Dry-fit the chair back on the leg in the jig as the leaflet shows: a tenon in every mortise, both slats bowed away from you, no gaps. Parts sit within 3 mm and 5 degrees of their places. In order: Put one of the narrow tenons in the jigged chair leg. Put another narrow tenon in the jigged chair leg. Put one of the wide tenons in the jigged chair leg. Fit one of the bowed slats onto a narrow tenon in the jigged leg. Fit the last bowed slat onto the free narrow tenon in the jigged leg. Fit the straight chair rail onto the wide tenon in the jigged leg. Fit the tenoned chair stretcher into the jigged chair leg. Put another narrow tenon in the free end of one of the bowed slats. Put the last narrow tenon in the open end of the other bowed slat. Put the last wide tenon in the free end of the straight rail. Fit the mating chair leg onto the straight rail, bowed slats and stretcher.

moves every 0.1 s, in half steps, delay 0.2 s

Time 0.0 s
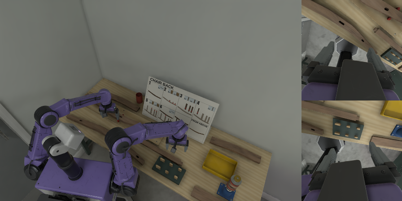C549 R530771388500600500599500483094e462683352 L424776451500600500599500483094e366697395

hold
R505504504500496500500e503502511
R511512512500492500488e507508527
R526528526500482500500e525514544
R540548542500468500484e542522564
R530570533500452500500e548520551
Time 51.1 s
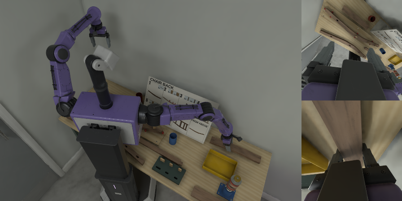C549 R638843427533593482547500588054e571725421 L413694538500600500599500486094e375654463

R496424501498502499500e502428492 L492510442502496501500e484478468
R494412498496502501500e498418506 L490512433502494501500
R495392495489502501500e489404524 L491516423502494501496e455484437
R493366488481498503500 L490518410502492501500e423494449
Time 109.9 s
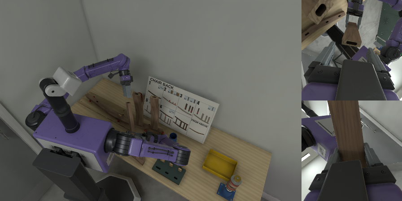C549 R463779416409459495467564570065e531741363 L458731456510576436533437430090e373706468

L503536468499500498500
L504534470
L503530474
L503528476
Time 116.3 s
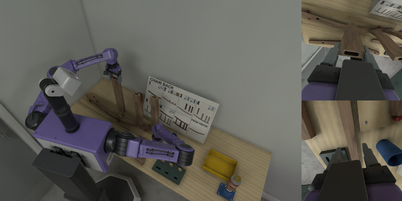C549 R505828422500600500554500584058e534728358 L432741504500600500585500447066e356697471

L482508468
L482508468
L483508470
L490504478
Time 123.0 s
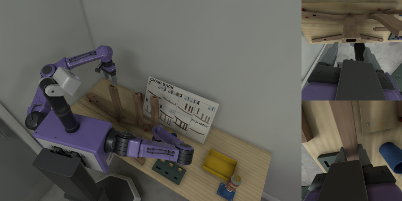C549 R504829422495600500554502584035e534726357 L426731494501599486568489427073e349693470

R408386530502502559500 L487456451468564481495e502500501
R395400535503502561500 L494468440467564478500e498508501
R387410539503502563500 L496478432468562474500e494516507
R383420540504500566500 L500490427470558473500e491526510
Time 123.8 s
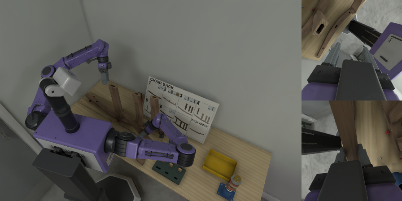C549 R471795432433574504542533585035e534724357 L423721475502587451497451413062e347698472

R375432531502502565500e495554546 L501516488
R373434529503502563500e492558550
R372434528503502561500e485570552
R372438526503502555500
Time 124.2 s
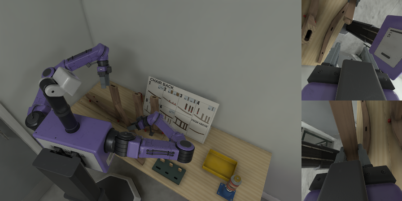C549 R450783438411544506528545585035e534731365 L423724471502586449491449414062e346701473

R379444522503500549500 L498500499
R406456517502500536500
R434468513501500525500
R465482507
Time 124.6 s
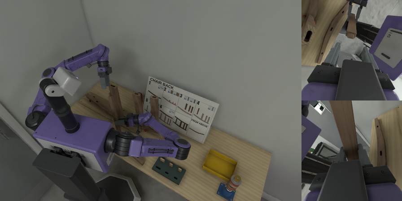C549 R429773442401514506513550586035e530743374 L423724471502586449491449414062e346701473

hold
R496498501499502502500
hold
hold
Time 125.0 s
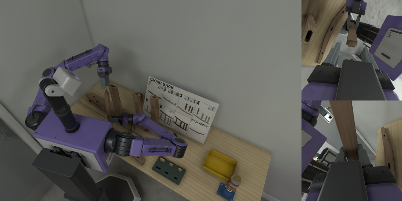C549 R423770443400507507509550586035e529746377 L423724471502586449491449414062e346701473

hold
hold
hold
hold
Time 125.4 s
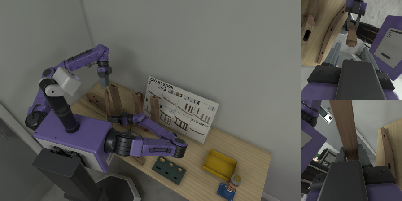C549 R423770443400506507509551586035e529746376 L423724471502586449491449414062e346701473

L501516490
L501532482
L501542475
L500540477
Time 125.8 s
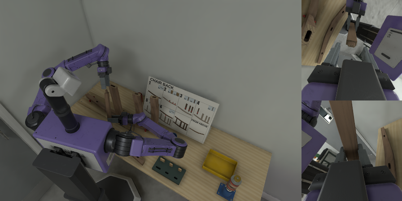C549 R423770443400506507509551586035e529746376 L423725470502586449491449414062e345703473

L500534479e495530505
L502530480501502498500e495532505
L501530482
L501528482
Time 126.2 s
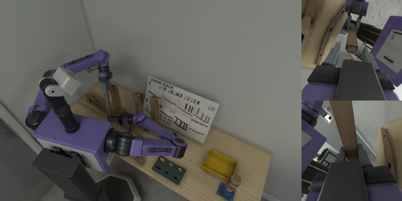C549 R423770443400506507509551586035e529746377 L423731466502586449491449414062e344707474

L499520487
hold
hold
hold
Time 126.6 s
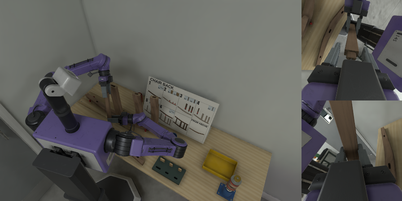C549 R423770443400506507509551586035e529746377 L423736463502586449490450414062e343711474

L500500500500500500460
L500500500500500500460
L500500500500500500460
L500500500500500500490
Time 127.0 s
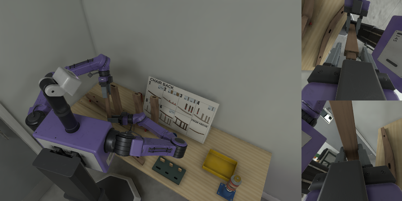C549 R423770443400506507509551586035e529746377 L423736463502586449490450414035e343711474

L500500500500500500490
L500500500500500500490
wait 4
R500498500500500500527
hold
hold
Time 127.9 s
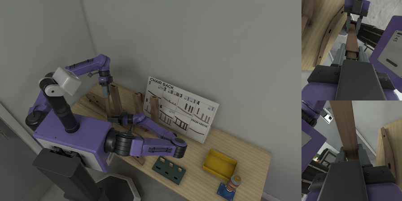C549 R423770443400506507509551586035e529746376 L423736463502586449490449414035e343711474

hold
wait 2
R515500498
R545498496
R568496494
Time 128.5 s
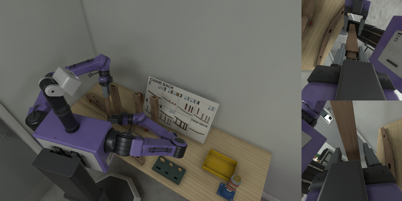C549 R423770443400506507509551586062e529746376 L423737464502586449490450414035e343711474

R579496493 L501498498
R569498490 L498498501499498502500
R552504486499498496500 L493498510
R546516471499498487497 L482496528503494503500
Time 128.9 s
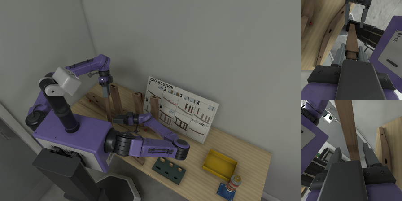C549 R435770442400506507510551586062e532740370 L424736463502586450490450414035e343711474

R554528455498500477500 L472494546505490505500
R572540437499500466495 L461492566508484508500
R586548424497500458500 L450490581511478512500e471476494
R595554421497498451495 L444488594515474513500e471476494
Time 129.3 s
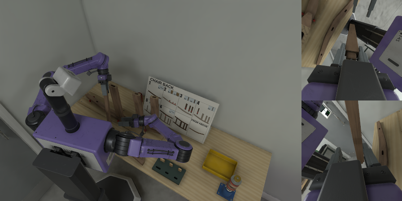C549 R445774436402518507515550585054e534731362 L419736471502588452496452412035e340708474

R601556423498498448500 L440486603517470515500e475476493
R601558429497498445495 L436486609518466516500
R601562435497498443500 L436488609520464516500
R604562440497498443496e481432455 L437488607521462514500e482468491
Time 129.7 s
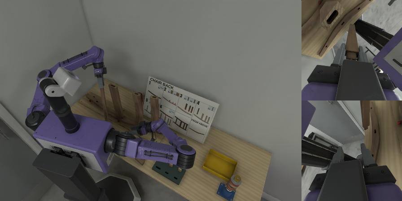C549 R460782424410542507528545585044e534720352 L411734485502592460513460409035e337705473

R606562443496498441500e481436465 L438488607521462512500e484470489
R609564444496498441495e480440474 L438488607521460512500e491478493
R611564446496496441500e483448481 L436488609522460510500
R612564449496496441495 L436488609522460510500
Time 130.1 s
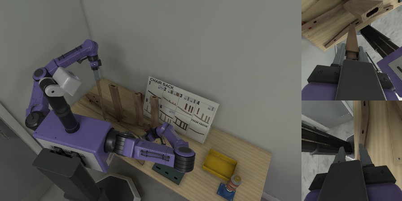C549 R480794412432573505542533584035e530706342 L399732506502596474539475411035e333699471

R614562451496498441500 L438488607523460508500
R614562451497498443500 L438490607521462508500
R616564450497498443500e493474502 L438496607521464506500
R618566450497498445500e499482510 L440512603519466505500
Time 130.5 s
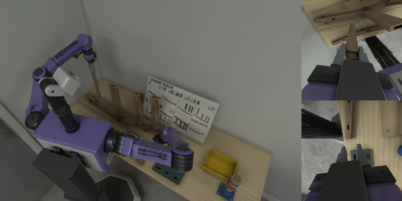C549 R499805404460592503550519584030e527699340 L388730525501599487560489421035e334698471

R620570449496498447500e504494516 L444532596518468503500
R608572456499498454500e509510513 L456550575514474502500
R587574464498498464500e514528516 L472558546510482501500
R557564476498498477500e516534517 L488552521506490502500
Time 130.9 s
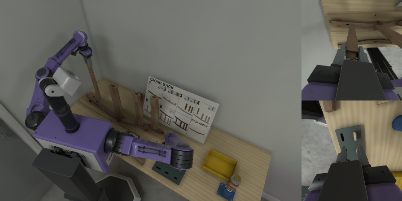C549 R517815396486599501553507585030e527697341 L379733540501600497573497432035e338699472

R529548485499500487500 L496538507
R510528494 L500520500500498500500
R502514499
hold
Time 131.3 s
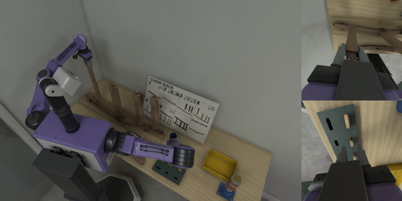C549 R526826392499600500553500585030e529702344 L377742545500600500577500436035e336704473

R500502500 L500500500
L500500500
hold
L499500498
L489504487
L478510475
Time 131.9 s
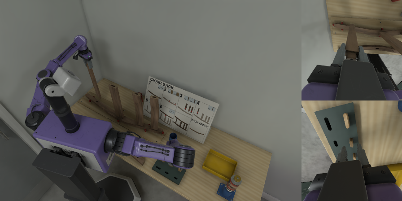C549 R526827392500600500553500585030e530703344 L377742545500600500577500436035e336704473

L468514466e432514489
L467514464
L477510473
hold
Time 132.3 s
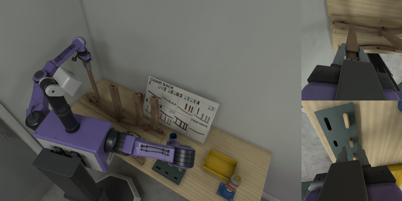C549 R526827392500600500553500585030e530703344 L373744541500600501577500437035e326706471

hold
hold
hold
hold
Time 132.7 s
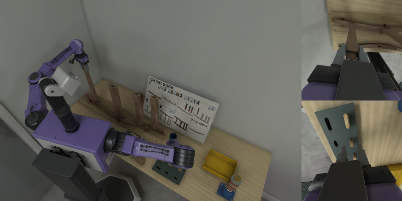C549 R526827392500600500553500585030e530703344 L371745538500600500577500436035e323707471

hold
L500498500
L501500502
L501504502
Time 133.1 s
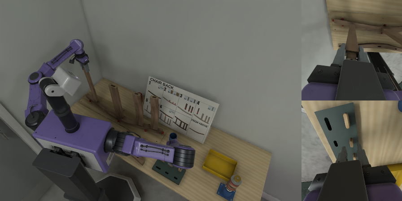C549 R526827392500600500553500585030e530703344 L371745538500600500577500437035e323707471

L500508500
L499510498
L499512498
L498512499
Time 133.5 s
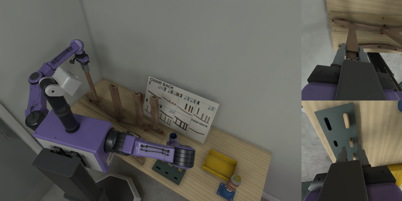C549 R526827392500600500553500585030e530703344 L371746539500600500577500436035e324707471

L500512500
L500510500
L500510500
L500510500
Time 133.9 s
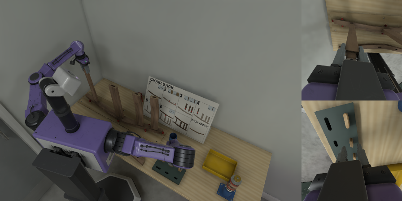C549 R526827392500600500553500585030e530703344 L371749538500600500577500436035e323708471

L500512500
L500512500
L500512500
L500510500
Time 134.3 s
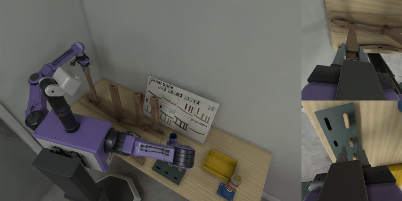C549 R526827392500600500553500585030e530703344 L371751539500600500577500436035e323709471

L500512500
hold
hold
L499500502
